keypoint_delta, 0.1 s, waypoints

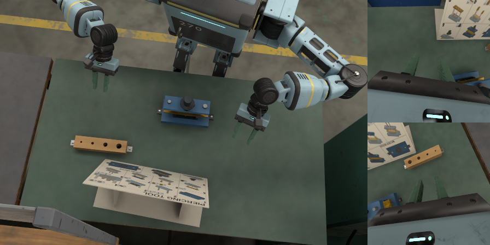R -243 1281 604, -14 82 -56, -96 1 26, 30. L 283 1281 415, -24 82 -52, -91 0 42, 47. Base. Camera 2349, 5 94 34, 100 -5 0

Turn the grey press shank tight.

done
